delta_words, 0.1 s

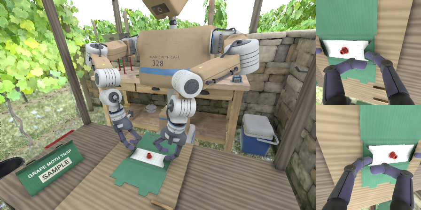R -140 426 483, 22 97 -10, 89 -24 -39, 0, tips 0 0 146, 0 11 108. L 9 427 418, -22 97 10, 89 24 -39, 0, tips 0 0 146, 0 -11 108. Base. Camera 469, -3 43 90, 100 6 0

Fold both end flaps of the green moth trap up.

R right 5 down 7 near 3 tipaway 0t500500500i500500500 L left 6 down 8 away 2t500501500i500500501 B500500500
